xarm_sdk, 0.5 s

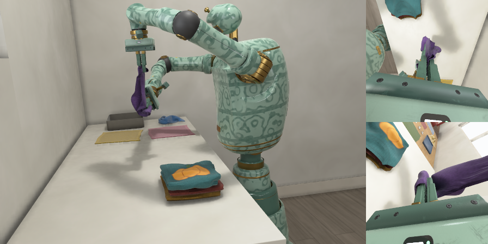R 476 60 1064, 22 92 -32, 34 23 91, 3. L 480 76 1226, 1 1 -100, 97 -24 0, 5. Base. Camera 506 1371 1282, -13 -97 -22, -99 15 -6
right.set_servo_cartesian([476.2, 60.0, 1063.6, 109.3, -15.4, 161.5])
right.set_gripper_position(27)
left.set_servo_cartesian([479.5, 76.4, 1226.4, 179.9, -0.6, 75.8])
left.set_gripper_position(37)
base.move(0.0, 0.0, 0.0)

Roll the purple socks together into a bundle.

right.set_servo_cartesian([476.4, 59.9, 1063.5, 112.8, -34.8, 153.1])
right.set_gripper_position(4)
left.set_servo_cartesian([479.6, 76.1, 1218.5, 179.8, -0.2, 75.8])
left.set_gripper_position(1)
base.move(0.0, -0.1, 0.0)
